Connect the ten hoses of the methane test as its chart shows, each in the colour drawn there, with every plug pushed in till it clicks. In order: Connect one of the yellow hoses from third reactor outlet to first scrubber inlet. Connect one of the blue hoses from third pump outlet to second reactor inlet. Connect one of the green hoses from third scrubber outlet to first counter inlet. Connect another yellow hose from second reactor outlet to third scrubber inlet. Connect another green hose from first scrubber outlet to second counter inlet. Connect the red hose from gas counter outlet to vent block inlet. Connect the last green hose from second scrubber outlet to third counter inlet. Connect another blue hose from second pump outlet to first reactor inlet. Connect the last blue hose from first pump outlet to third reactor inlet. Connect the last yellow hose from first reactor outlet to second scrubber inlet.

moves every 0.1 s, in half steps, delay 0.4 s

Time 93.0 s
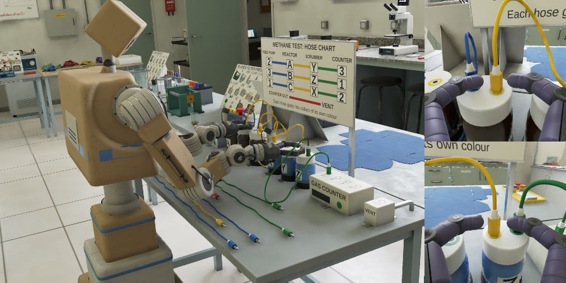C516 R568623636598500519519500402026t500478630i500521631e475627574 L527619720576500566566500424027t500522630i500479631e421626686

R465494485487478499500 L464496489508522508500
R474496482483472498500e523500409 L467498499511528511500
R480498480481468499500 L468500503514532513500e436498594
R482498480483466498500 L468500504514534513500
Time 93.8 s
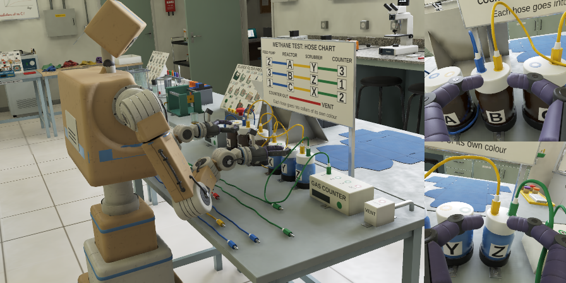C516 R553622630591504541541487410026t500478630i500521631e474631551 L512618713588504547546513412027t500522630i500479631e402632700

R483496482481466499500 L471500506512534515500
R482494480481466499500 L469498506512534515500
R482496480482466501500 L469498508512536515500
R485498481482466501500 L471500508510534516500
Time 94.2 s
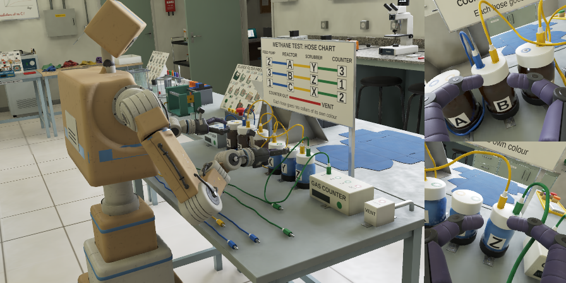C516 R549622627579510561561475425026t500478630i500521631e481623530 L506619714597510524521525406027t500522630i500478631e388624721

R485496481482464501500 L471498508510534516500
R485496481482464501500 L471498506510536516500
R485496481480466501500 L471498506512536515500
R485496481479466499500 L471498508512534515500
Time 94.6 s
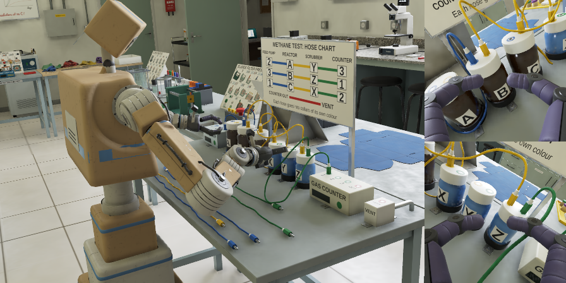C516 R544622624562520576577465446026t500478630i500521631e488608514 L500619714598519501494536407027t500522630i500478631e379607738

R485496481479466499500 L472498510511532518500
R487498481480470501500 L472500510511530518500
R490500478476474502500 L468502511512524522500
R496504476472480503500 L463506516513516525500
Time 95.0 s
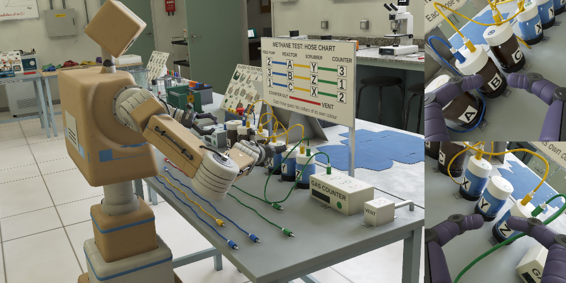C516 R540623620542531585587459472026t500478630i500521631e492594507 L493620715593531479467542415027t500522630i500478631e374593746

R497506474466484505500 L460510519514510529500
R499510473464490504500 L458514522517506533500
R501512473462492504500 L456514522518504535500
R503512472462492504500 L454514523518502535500
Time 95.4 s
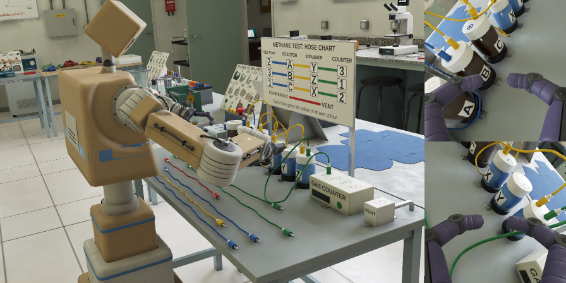C516 R537624616522545586590457499026t500478630i500521631e495587506 L487621716582545464445543428027t500522630i500478631e374584749

R501512473461492502500 L456514522517502533500
R500512471461492502500 L456516522518502535500
R501512473462492504500e536468550 L458516522518502535500e545482505
R500514475462492504500e537458554 L460516519518502535500e545474505
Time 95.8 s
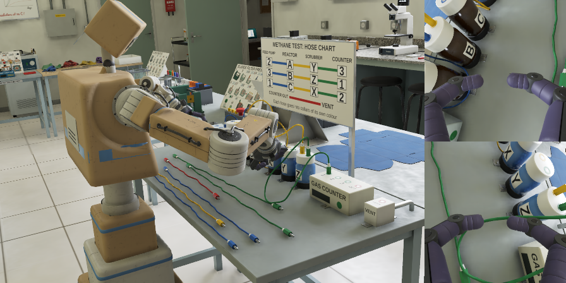C516 R536627610513567573591462518026t500478630i500521631e501582511 L477625721567567467432536436027t500522630i500478631e376579751

R502512475461492502500e533454555 L458516520518502535500e549470504
R501512473461492502500e530456556 L458516520518502535500e550468501
R499512473461492502500e527456561 L460516519517502533500e546458500
R499514473462492504500e523448564 L458518520520502534500e547444498
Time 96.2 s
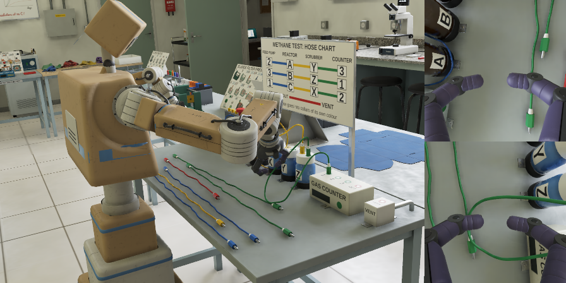C516 R537631603507585553590471533026t500478630i500521631e508577519 L467630726548585476423526442027t500522630i500478631e382576752

R500514475466492503500e517450564 L460516519519502532500e545446498
R500512477469494502500e511458557 L465512518516502527500e542458495
R499508482475496500500e506468552 L471510514512502522500e535468491
R499504488482496501500e505480540 L479506508509500516500e531480494
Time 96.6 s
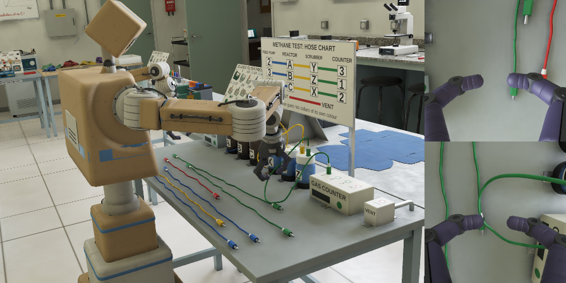C516 R537635597503596527588485545026t500478630i500521631e514567530 L457634731524596487417513445027t500522630i500478631e390568753

R498502492490498501500e503492526 L488502503505500509500e521490494
hold
hold
hold
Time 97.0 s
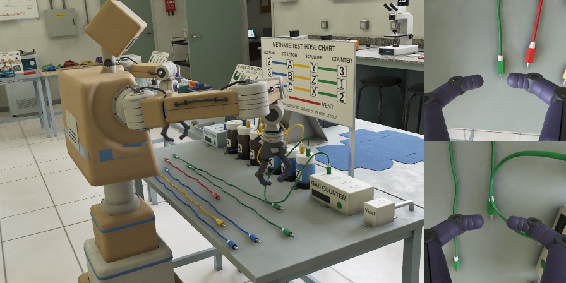C516 R537638591500600504586498552026t500478630i500521631e517558541 L450638736504600498415502448027t500522630i500478631e397558751

hold
hold
hold
L499498496
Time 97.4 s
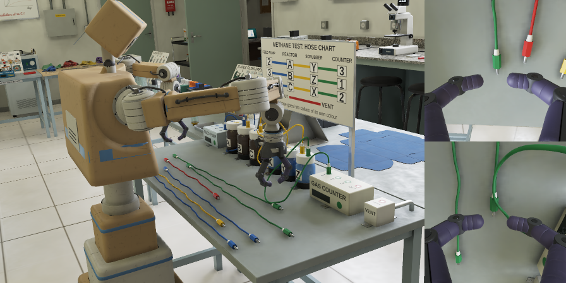C516 R537638591500600500585500552026t500478630i500521631e517557544 L448639737500600500415500448027t500522630i500478631e399557751

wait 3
L498508499
L498520499e508504498
L495538497e511502495
L495552497e510504499
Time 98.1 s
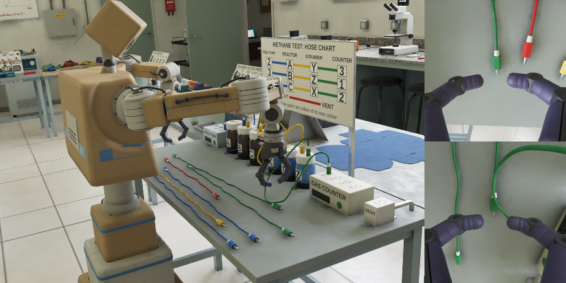C516 R537638591500600500585500552026t500478630i500521631e517557544 L448639736500600500415500448027t500522630i500478631e400557751

L495552497500502500500e513514501
R498496499 L496544499e512518499
L498534499
L498526499
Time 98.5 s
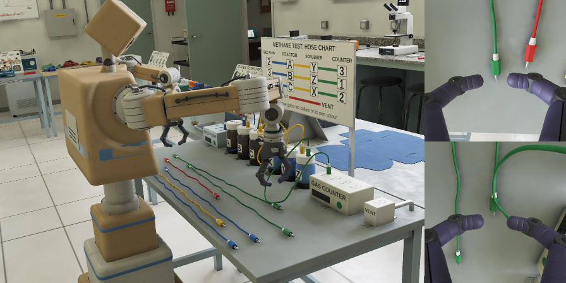C516 R537638591500600500585500552026t500478630i500521631e517556544 L448646736500600500415500448027t500522630i500478631e400557751

L497516497
L499508498
hold
hold
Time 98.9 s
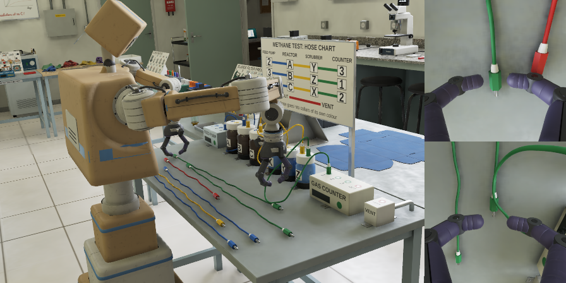C516 R537638591500600500585500552026t500478630i500521631e517557544 L447655736499600500414499448027t500522630i500478631e403561750

hold
R495496497 Lt500494500i500505500
R491494496
R482490494e498486494 Li500505500
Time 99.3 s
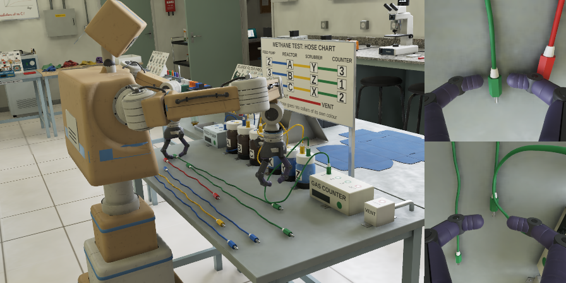C516 R537638591500600500585500552026t500478630i500521631e517557544 L447658736499600500414499448027t500522630i500478631e403562750

R478486494e497480495 Lt500497500i500505500
R473486493e496480493 Li500505500
R473486491500500500500e495476489 Lt500498500i500505500
R473484491e494474493 Lt500500499i500500499
R471484493e495476495 Lt500495496i500510494
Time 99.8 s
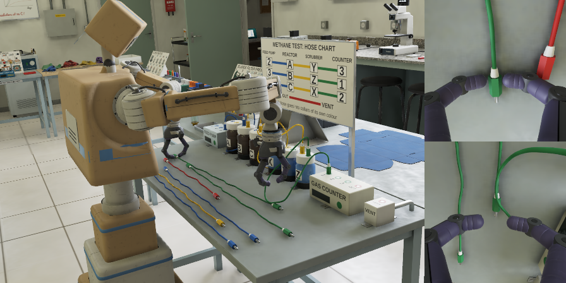C516 R536637590500600500585500552026t500478630i500521631e517555543 L448658736500600500414500448017t500516630i500483631e403562750

R470486498e495476497 L498494499t500488492i500519487
R470486504e496476507 L496488501t500484489i500526481
R467488517e497476521 L495478505i500523484
R463490531e499476535 L492468510t500483489i500524483
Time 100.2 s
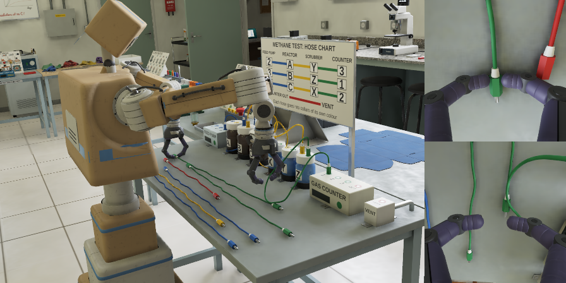C516 R530635589500600500585500552026t500478630i500521631e516550540 L447658736500600500414500448013t500515631i500486631e403562750

R464494543e502484545 L488468518
R465496549e503492551 L484474527
R470498551 L481484536i500525482
R475500552500502500500 L476492544
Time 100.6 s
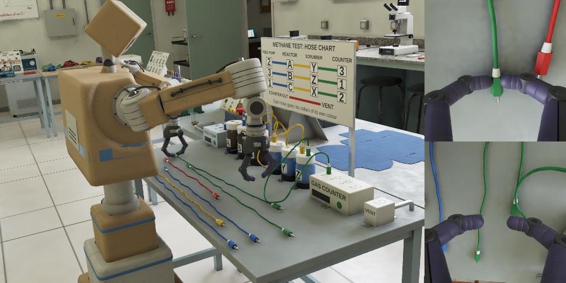C516 R524632590500600500585500552026t500478630i500521631e515544541 L447655737500600500414500448008t500514629i500489629e402561751

R480504551 L476496548
R488506547502502499500 L474496548
R503510541 L474496548
R517514533 L474496548
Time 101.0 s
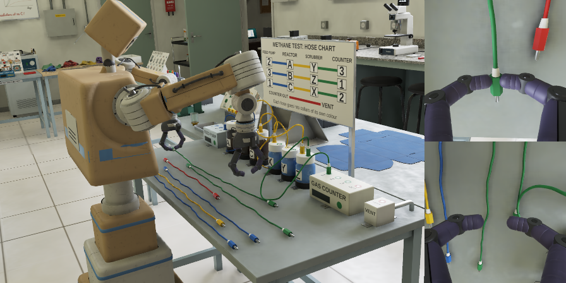C516 R517632601500600500585500552026t500478630i500521631e515542551 L444650743500600500414500448008t500513629i500489630e396559752

R528518526 L474496548502500499500
R529518521 L476496544
R523514517 L482496532
R515508508 L488496518
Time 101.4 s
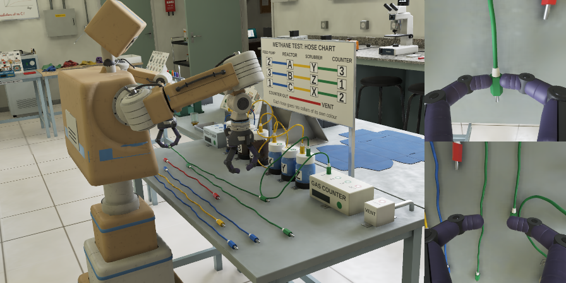C516 R515634612500600499586500551026t500478630i500521631e515543562 L439650754500600499414499448008t500513630i500489630e390559753

R507504502 L494496508
hold
hold
hold
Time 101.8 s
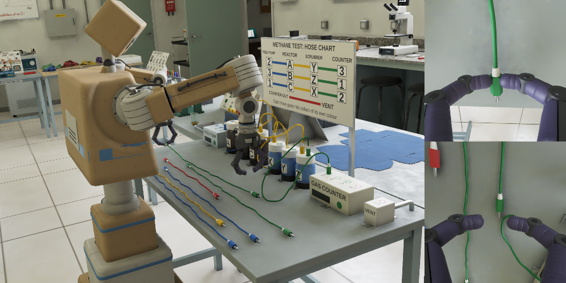C516 R520638617500600499586500551026t500478630i500521631e515547568 L434650764500600500414500448008t500513630i500489630e386560753

hold
hold
R501498496
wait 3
R498508499
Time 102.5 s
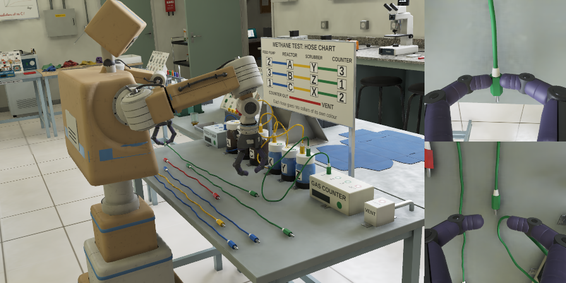C516 R521638618500600500586500551026t500478630i500521631e515547569 L433650765500600500414500448008t500513630i500489630e385560753

R498520499
R498538501500498500500e501518512
R496552501500496500500
R499550502500496500500
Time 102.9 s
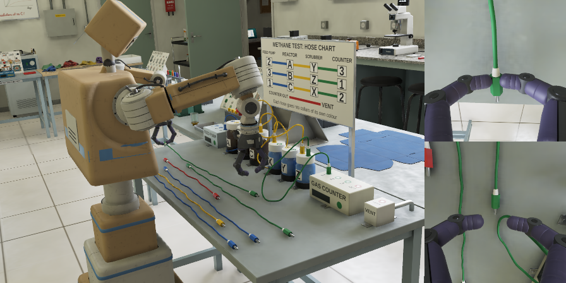C516 R522639618500600500586500551026t500478630i500521631e515547569 L433650765500600500414500448008t500513630i500489630e385560753

R498546501
R498534499502498499500
R498526499
R499518496
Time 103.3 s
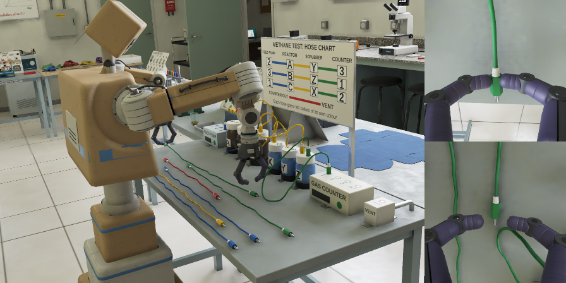C516 R521648619500600499585500553026t500478630i500521631e515552571 L433650765500600500414500448008t500513630i500489630e385560753

R499510496
hold
hold
R499498498
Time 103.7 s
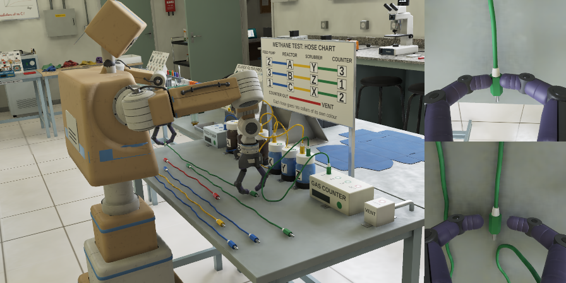C516 R521656619500600500584500554026t500478630i500521631e516558573 L433650765500600500414500448008t500513630i500489630e385560753

hold
Rt500506500i500495500
hold
Ri500495500
Rt500503500i500495500
Ri500495500
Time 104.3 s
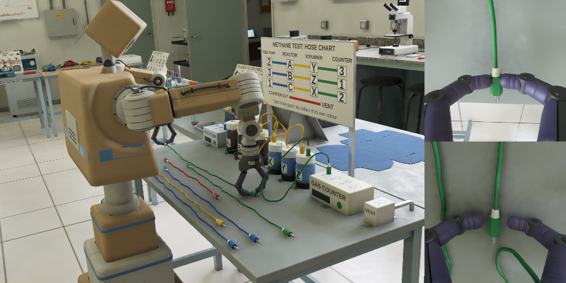C516 R521657619500600500584500554026t500478630i500521631e516559573 L433650765500600500414500448008t500513630i500489630e385560753

Rt500502500i500495500
Rt500503500i500495500
Rt500504500i500499500
Rt500502498i500494497
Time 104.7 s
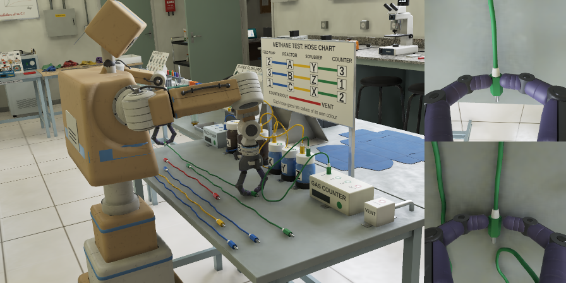C516 R521657619500600500584500554015t500484630i500516631e516559573 L433650765500600500414500448008t500513630i500489630e385560753

Ri500494496
Rt500503497i500492496
Ri500494497
Rt500505498i500493497
hold
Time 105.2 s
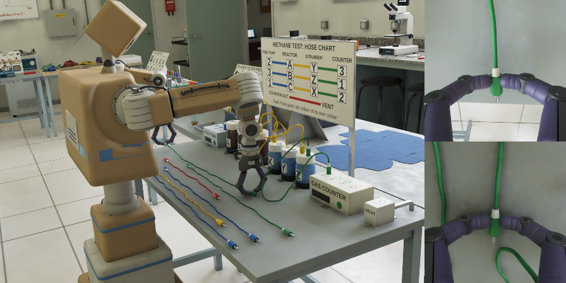C516 R521657619500600500584500554009t500487631i500513631e516559573 L433650765500600500414500448008t500513630i500489630e385560753

Rt500505497i500492496
Rt500506497i500491495
Ri500490494
R498492499502502499500t500507496i500489494 L499496496499500498500
R496482501504502499500 L500494494499500496500
R495470503510502499500t500508495i500487493 L507488486495500491500
R495460505516504500500 L513484480492498486500
